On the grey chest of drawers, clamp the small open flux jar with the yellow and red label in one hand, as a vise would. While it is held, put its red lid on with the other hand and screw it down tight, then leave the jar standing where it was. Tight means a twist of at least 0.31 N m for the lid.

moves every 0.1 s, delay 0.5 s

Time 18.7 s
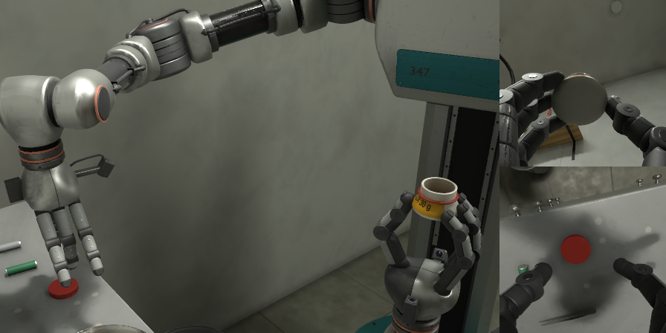C526 R426625439503600502554500416061t500460645i523603629m500538647r477603629e457567517 L553586400500400500412500548045t500530644i523474646m500467647r477478645e627616426

hold
R500501499t500503500m500497500
R501508500i500499501m500495500r500499501
R501517500499500499500t500502500i500499500m500498500r500499500
R501520500t500503500i500499501m500495500r500499501e501504500
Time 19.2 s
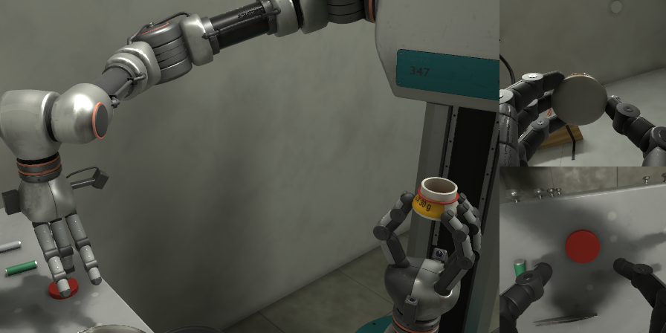C526 R423629440500600500559500419061t500460645i523603629m500538647r477603629e457569518 L553586400500400500412500548045t500530644i523474646m500467647r477478645e627616426

R500519501t500501500i500501499m500501500r500501499
R500515501m500501500
R501511500
R500506500
hold
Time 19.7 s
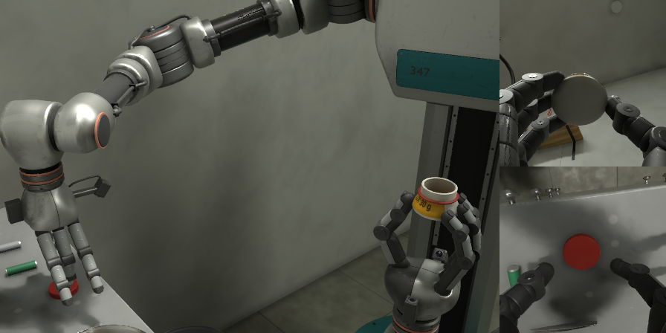C526 R423634439500600499559499419055t500462645i523601630m500535647r477601630e457570518 L553586400500400500412500548045t500530644i523474646m500467647r477478645e627616426

R500500500
hold
hold
R500501500
hold
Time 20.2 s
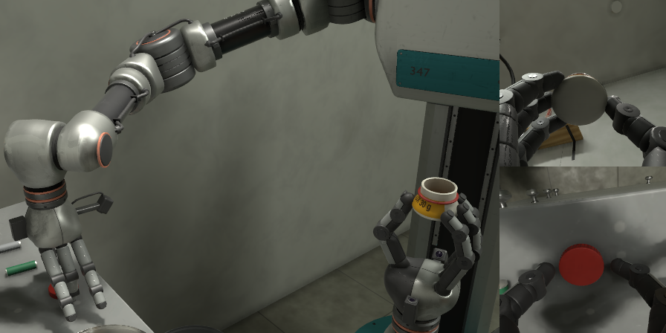C526 R423640440500600499559499419055t500463645i523603629m500535647r477603629e458572518 L553586400500400500412500548045t500530644i523474646m500467647r477478645e627616426

R500502500
Rt500503500m500497500
Rt500508500m500492500
Rt500512500m500488500
Rt500502500m500497500
Rt500506499i500496503m500493498r500496503
Ri500494505m500492498r500494505
R500502500t500507499i500494505m500491498r500494505
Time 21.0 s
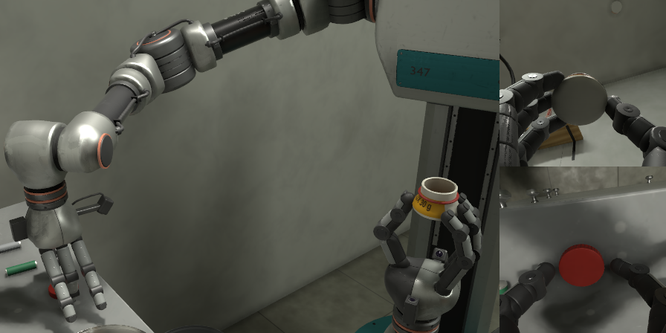C526 R423640440500600499559499419053t500463645i523603629m500534647r477603629e458572518 L553586400500400500412500548045t500530644i523474646m500467647r477478645e627616426

Ri500494505r500494505
Ri500494505r500494505
Ri500493505r500493505
Ri500493504r500493504 Lt500470489m500527492
R500499500500500500500i500494504r500494504
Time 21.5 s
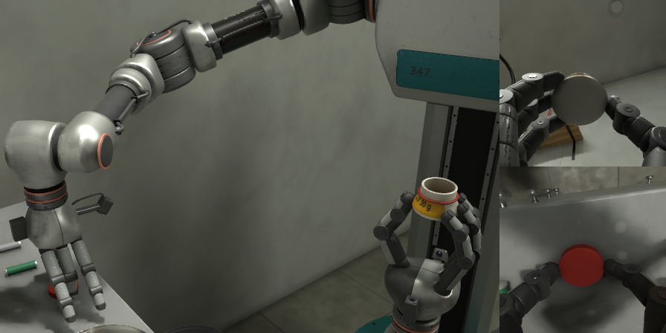C526 R423640440500600500559500419042t500468645i523599632m500527646r477599632e458572518 L553586400500400500412500548045t500530644i523474646m500467647r477478645e627616426

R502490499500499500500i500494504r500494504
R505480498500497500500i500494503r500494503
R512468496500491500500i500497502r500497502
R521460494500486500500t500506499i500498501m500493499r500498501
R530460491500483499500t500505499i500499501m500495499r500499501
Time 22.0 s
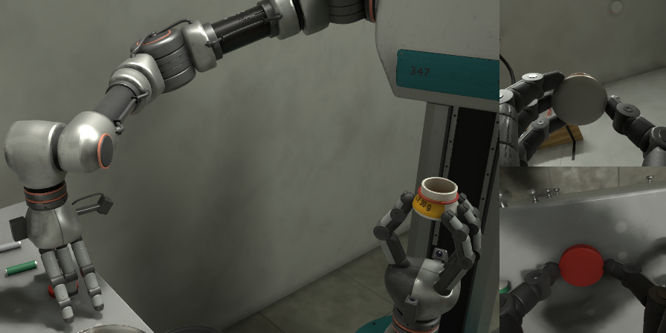C526 R423640440500600500559500419041t500469645i523589639m500527646r477589639e458572518 L553586400500400500412500548045t500530644i523474646m500467647r477478645e627616426

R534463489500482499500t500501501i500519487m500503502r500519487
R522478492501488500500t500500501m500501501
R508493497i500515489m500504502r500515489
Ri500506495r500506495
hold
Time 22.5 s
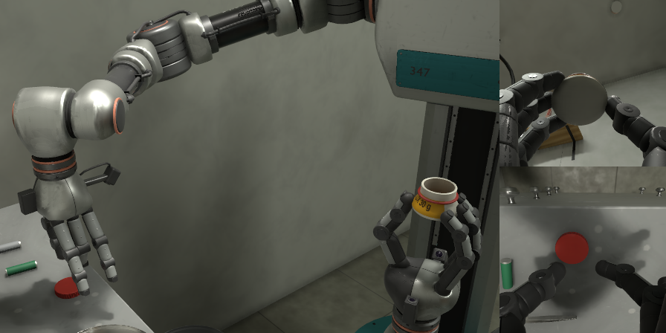C526 R430625437500600499571500430028t500475644i523584643m500520645r477584643e456568520 L553586400500400500412500548045t500530644i523474646m500467647r477478645e627616426

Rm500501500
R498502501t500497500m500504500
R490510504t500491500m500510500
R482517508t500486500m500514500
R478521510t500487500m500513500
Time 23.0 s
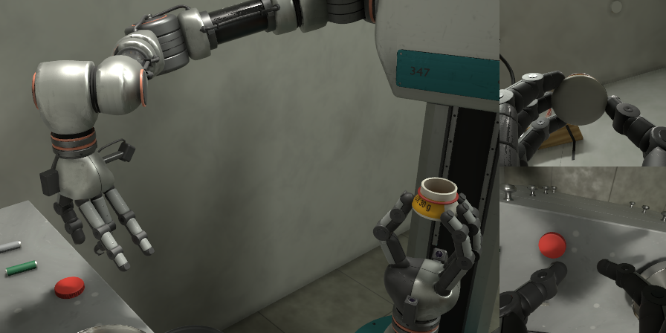C526 R438618435500600500580500441030t500475645i523602630m500522647r477602630e456565519 L552586400500400500412500548045t500530644i523474646m500467647r477478645e627616426

R478520510
R482517508m500504500
R487512506
R493506503
hold
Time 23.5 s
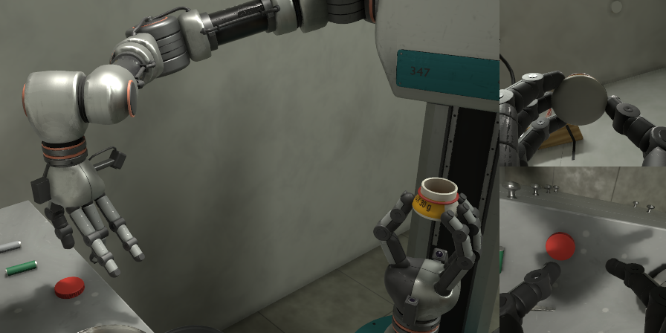C526 R433623437500600500580500440049t500466645i523603629m500533647r477603629e456566519 L553586400500400500412500548045t500530644i523474646m500467647r477478645e627616426

hold
R501509500t500501500m500499500
R501517499t500502500m500497500
R501520499500500501500t500506500i500497502m500491499r500497502
R501519499t500501500i500500499m500498500r500500499
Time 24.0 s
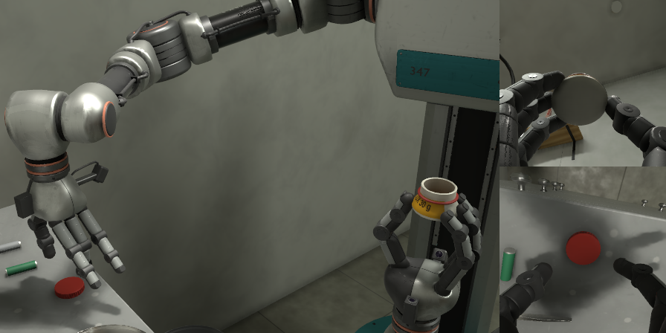C526 R426629440500600500580500441061t500460645i523603629m500538647r477603629e456568520 L553586400500400500412500548045t500530644i523474646m500467647r477478645e627616426

R501515500t500505499i500499500m500494499r500499500
R500511500t500499500i500502498m500503500r500502498
R500506500t500499500
Ri500501500r500501500
Ri500501500r500501500
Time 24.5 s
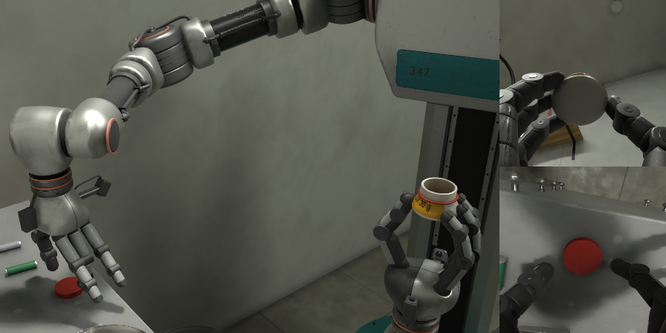C526 R426636440499600500580501440053t500463645i523601631m500533647r477601631e457571520 L553586400500400500412500548045t500530644i523474646m500467647r477478645e627616426

hold
hold
R500501500
R500502500
hold
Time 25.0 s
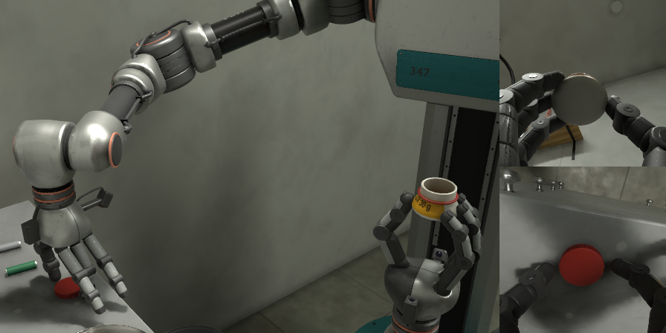C526 R426640440499600500580501441055t500463645i523603629m500535646r477603629e458573519 L553586400500400500412500548045t500530644i523474646m500467647r477478645e627616426

R500501500t500503500m500497500
Rt500508500m500492500
Rt500512500m500488500
Rt500505500m500496500
Rt500504499i500499501m500494499r500499501
Rt500504499i500495504m500492498r500495504
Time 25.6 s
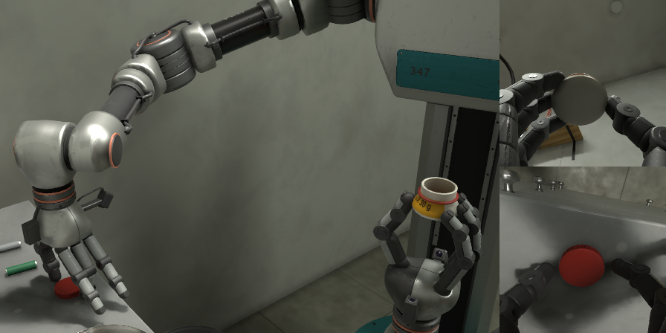C526 R426640440499600500580501440055t500463645i523603629m500535646r477603629e458573519 L553586400500400500412500548045t500530644i523474646m500467647r477478645e627616426

Ri500493506r500493506
Rt500505499i500493505m500491498r500493505
Ri500494505r500494505
Ri500493505r500493505
R500501500i500493504r500493504
R500500500i500496502r500496502
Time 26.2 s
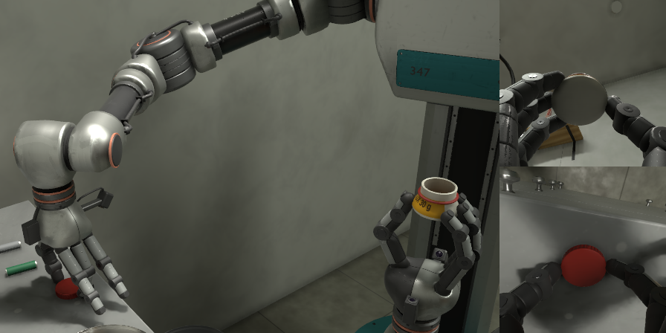C526 R426641440499600500580501440042t500470645i523601631m500530646r477601631e458573519 L553586400500400500412500548045t500530644i523474646m500467647r477478645e627616426

R500498500i500496502m500492499r500496502
R500495500i500494503r500494503
R500489500
R500485501
R500483501
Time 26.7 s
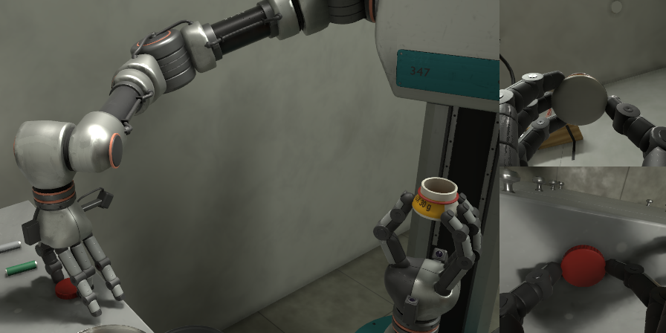C526 R426641440499600500580501441042t500470645i523590639m500529646r477590639e458573519 L553586400500400500412500548045t500530644i523474646m500467647r477478645e627616426

R500484500
R499490500
hold
hold
hold
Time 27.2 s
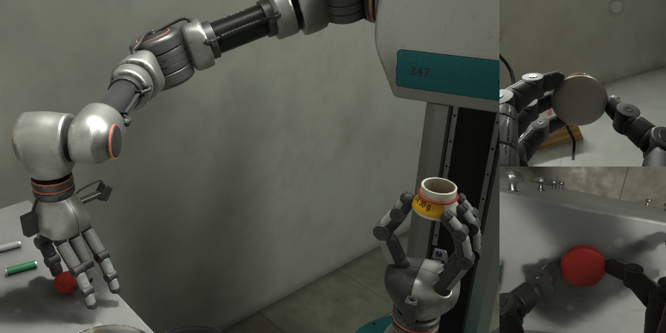C526 R426636440499600500580501441042t500470645i523583642m500529646r477583642e457571520 L553586400500400500412500548045t500530644i523474646m500467647r477478645e627616426

R505492498500498500500
R511482496500495500500
R516474495500492499500
R521469493500490499500
R529466491500488499500
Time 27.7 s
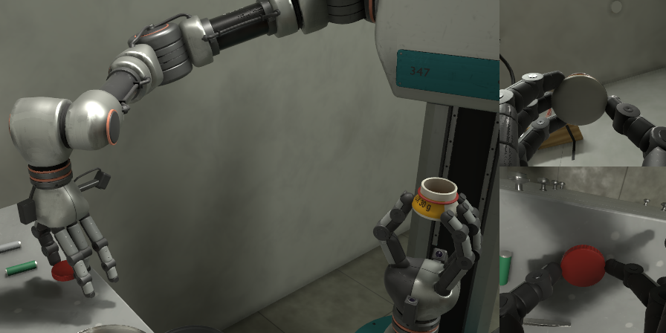C526 R426632440499600500580501441042t500470645i523583642m500529646r477583642e457570520 L553586400500400500412500548045t500530644i523474646m500467647r477478645e627616426

R536466489500485499500
R540467487500484500500
R542469486501484500500
R542470486501484499500e502490484
R542471486500483499500e502487482
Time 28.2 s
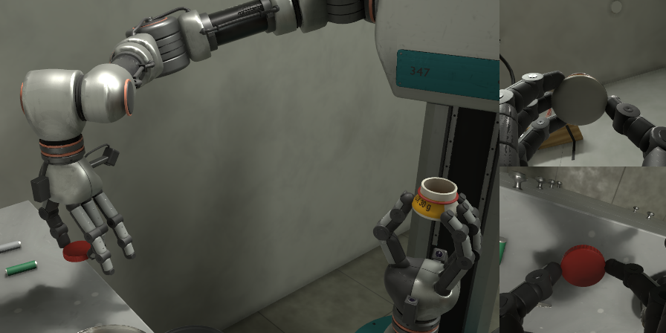C526 R434620437500600500588500452042t500470645i523583642m500529646r477583642e456566521 L553586400500400500412500548045t500530644i523474646m500467647r477478645e627616426

R542470486500483499500e501478483
R542470486500484499500e502474480
R543471486500484500500e504473478
R543472486500484500500e505469479
R543473486500484499500e507471478
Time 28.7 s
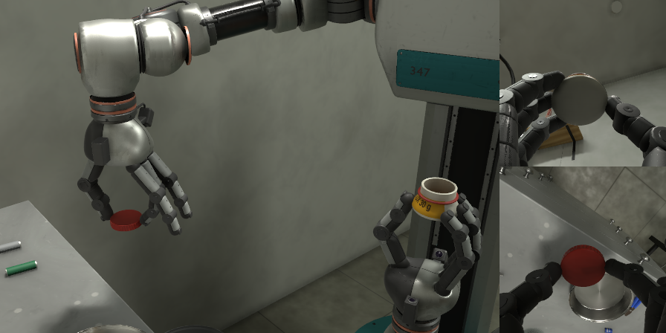C526 R456602430500600500598500480042t500470645i523583642m500529646r477583642e456562515 L553586400500400500412500548045t500530644i523474646m500467647r477478645e627616426

R545474485500484499500e510472475 Le500500500
R545475485501484499500e513475474
R545476485501484500500e515475474
R545476485500484500500e517474474
R545476485500483499500e519477474
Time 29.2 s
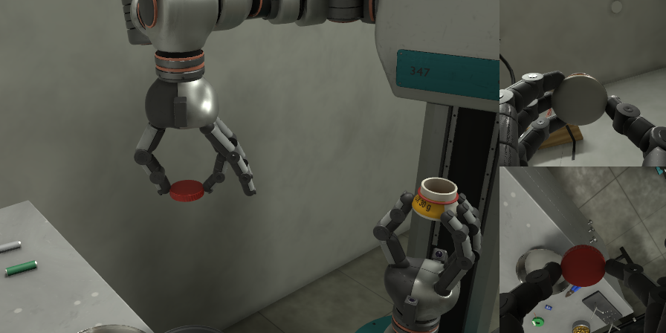C526 R480586423499600499599501511042t500470645i523583642m500529646r477583642e457548505 L553586400500400500412500548045t500530644i523474646m500467647r477478645e627616426

R546478486500483499500e522477473
R547480485500484500500e525474474
R548484484500484500500e527481473
R549489484500483499500e529490471
R549494484499484499500 Lt500471490m500527491r500510497
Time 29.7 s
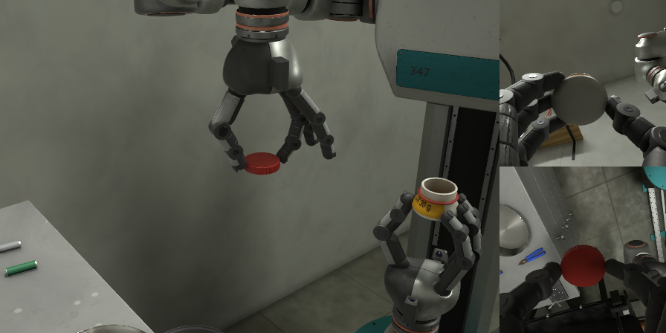C526 R505573414499600500591501541042t500470645i523583642m500529646r477583642e465533490 L553586400500400500412500548045t500530644i523474646m500467647r477478645e627616426

R548498484499485499500
R544501486500486500500
R539502487500487500500
R534502489499489500500
R529502491499490500500e521498487
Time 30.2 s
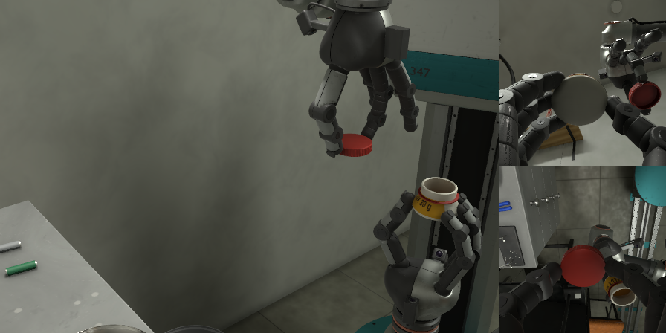C526 R531564406500600500573500568042t500470645i523583642m500529646r477583642e479522475 L553586400500400500412500548045t500530644i523474646m500467647r477478645e627616426

R523502493500492499500
R518501494500494499500
R510501497
R503500499
hold
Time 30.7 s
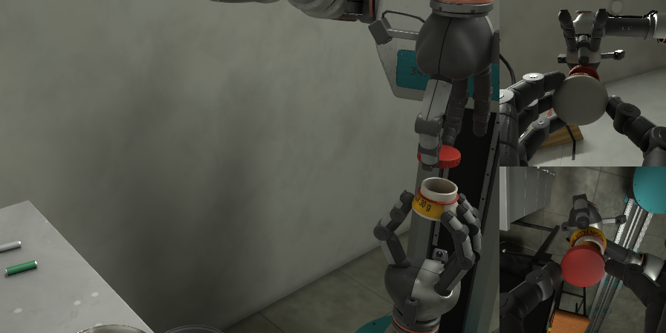C526 R553564399499600500555500584042t500470645i523583642m500529646r477583642e495523462 L553586400500400500412500548045t500530645i523475646m500468646r477479645e627616426

hold
R493504503502500500500
R487509505504500500500
R485513505505500499500
R487515505504500499500
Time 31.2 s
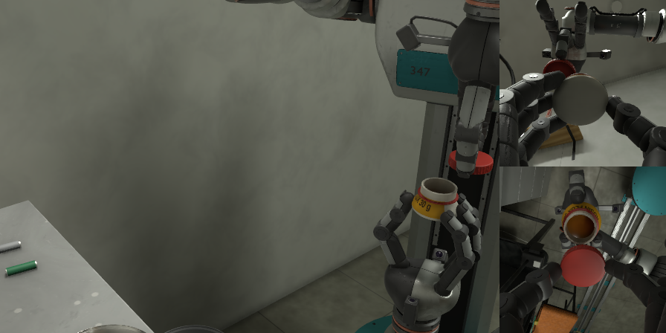C526 R559565396500600500548500587042t500470645i523583642m500529646r477583642e502522458 L553586400500400500412500548045t500530645i523475646m500468646r477479645e627615426

R492514504503500500500
R497511502
R499508501
R500505500
R500503500
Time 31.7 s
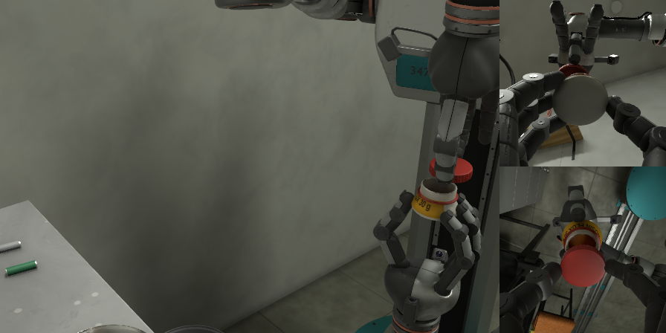C526 R554569399501600506548494587042t500470645i523583642m500529646r477583642e499525459 L553586400500400500412500548045t500530645i523475646m500468646r477479645e627615426

hold
R500501500
hold
hold
hold
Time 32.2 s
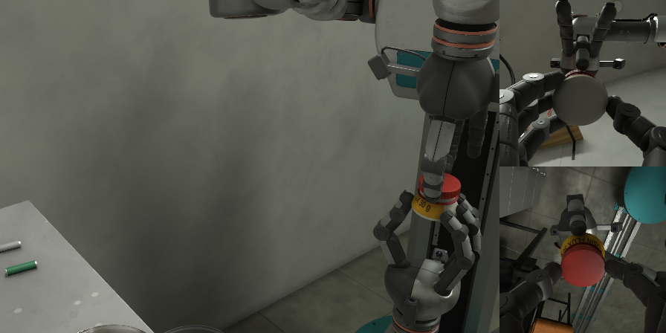C526 R553574399501600507548493587042t500470645i523583642m500529646r477583642e497528460 L553586400500400500412500548045t500530645i523475646m500468646r477479645e627615426

R500500500500514501500t500507498i500498501m500488497r500498501e500495501
R500500500500530502500i500497502r500497502
R500500500501543503500i500496502r500496502
R500501500501551504500t500507499m500487497e501490502
R500501500501554504500
R500500500500554504500
R500500500500555504500e501489502
R500501500501555504500
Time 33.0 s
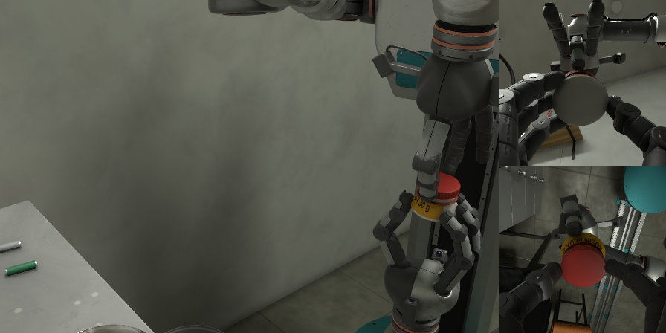C526 R553574399501600507566494575041t500471644i523581643m500529646r477581643e497527460 L553586400500400500412500548045t500530645i523475646m500468646r477479645e627616426

R500501500501555504500e503487502
R500501500501555504500
R500500500500555504500
R500500500500554504500e502487504
R499501500500554504500
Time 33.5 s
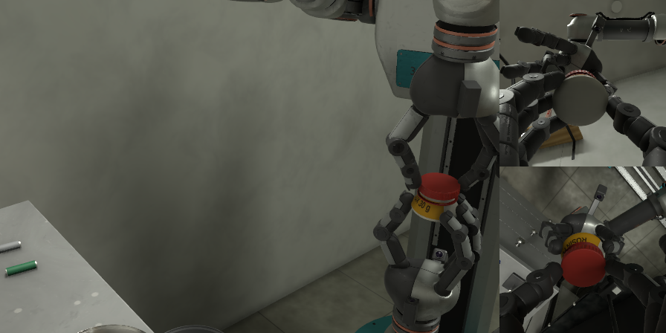C526 R553574400501600507599501484041t500471645i523579644m500529646r477579644e497522461 L553586400500400500412500548045t500530645i523475646m500468646r477479645e627616426

R499501500500555504500
R500501500500555504500e505485503
R500501500501555504500 Lt500469489i500515495r500508498
R500500500501555504500e507484504
R500501500500555504500
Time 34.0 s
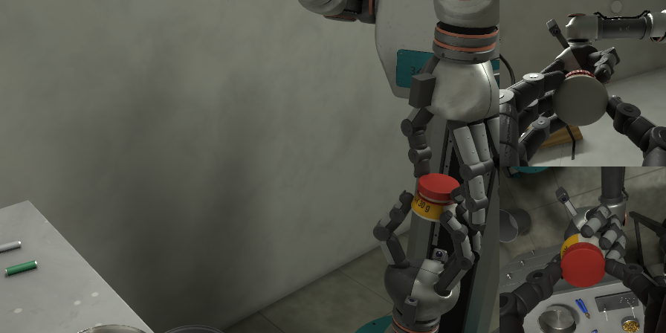C526 R553575400501600508536507407041t500471645i523579644m500529646r477579644e499515462 L552586400500400500412500548045t500530645i523475646m500468646r477479645e627616426

R500501500500554504500
R500500500500553504500e509483504
R499500500501549504500
R500500500501541503500
R500501500500524502500
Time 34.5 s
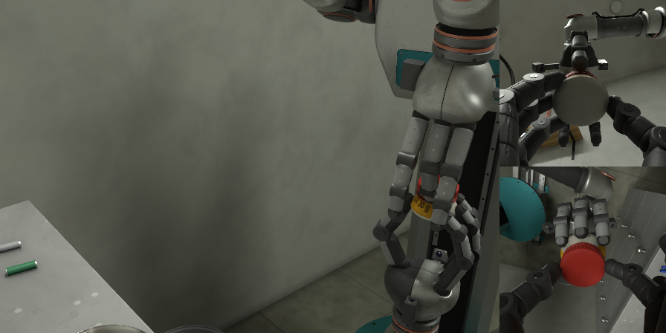C526 R553575400501600508437507422041t500470645i523579644m500528646r477579644e502507464 L553586400500400500412500548045t500530645i523475646m500468646r477480645e627616426

hold
R500500500500501500500
R500500500
Rt500506498m500492498
R500500500t500502500m500497500
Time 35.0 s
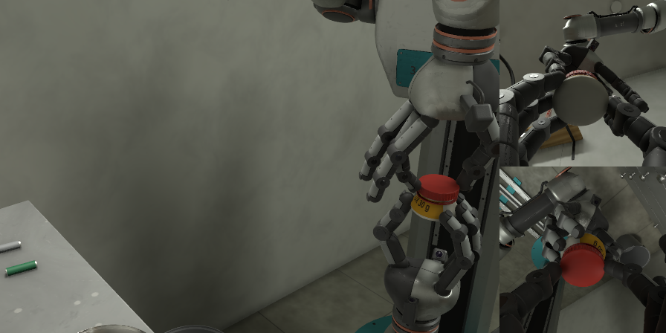C526 R553575400501600508400501505041t500470645i523579644m500528646r477579644e507499465 L553586400500400500412500548045t500530645i523475646m500468646r477480645e627615426

Rt500499500m500501500
Rt500499500m500501500
Rt500498500m500502500
Rt500498500m500502500
R500500500500497500500t500494500i500504498m500505500r500504498
R500499500499477498500t500494500i500513493m500506500r500512493e497504499
R500499500499456497500i500514492r500514492
R500500501500447496500i500513492r500513492
R499501500499450495500i500511492r500510493e488515498
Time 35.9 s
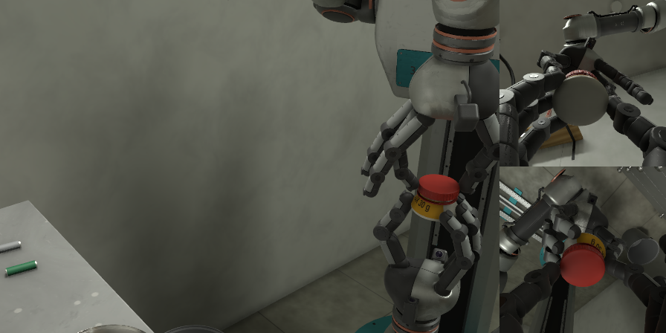C526 R553575400501600508401500512044t500468645i523579644m500530646r477579644e507499465 L553586400500400500412500548045t500530645i523475646m500468646r477479645e627615426

R499502500494468493500i500509493r500508494
R499501501490487490500i500507494r500507495
R498500502489496488500
R497501502489498488500r500503498
R498502501489498488500r500501499
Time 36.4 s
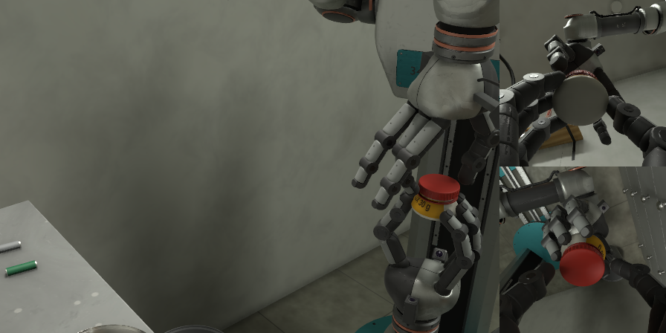C526 R553575400501600508409504458056t500463645i523592637m500536646r477592637e504504465 L553586400500400500412500548045t500530645i523475646m500468646r477479645e627616426

R498502501489498488500
R498501501488497487500
R498502502488497487500r500502498
R498502501489498488500r500503497e476516520
R498502501489498488500
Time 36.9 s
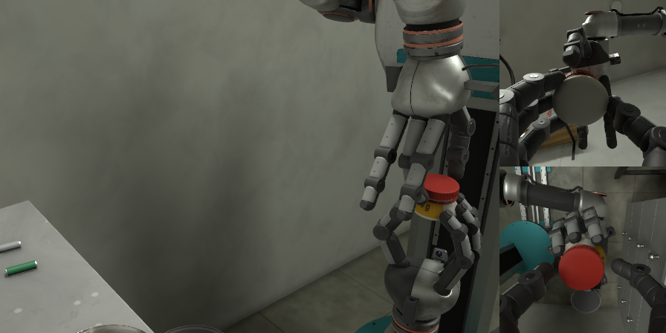C526 R553575400517598492428507431057t500462645i523602629m500536646r477602630e490508471 L553586400500400500412500548045t500530645i523475646m500468646r477479645e627615426

R499502501490497489500
R499502501491498490500t500503500m500497500r500502498
R499502500492499491500t500508500m500492500
R499501501493498493500t500512500m500488500
R499501501496499496500t500502500m500499500
